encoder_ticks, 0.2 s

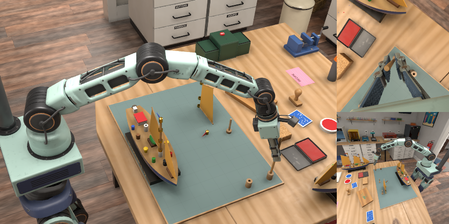R joints 20 59 -7 55 1 47 15, 712 -317 143, 27 -21 -94, -62 -78 -1, 14. Torso joints 444. Base. Camera -90 -999 1254, 35 64 -69, 89 -46 3
2275,2720,1968,2671,2062,2586,2223,14,444,0,0,2048

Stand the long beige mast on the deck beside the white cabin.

2275,2720,1968,2671,2062,2587,2223,1,444,0,0,2048
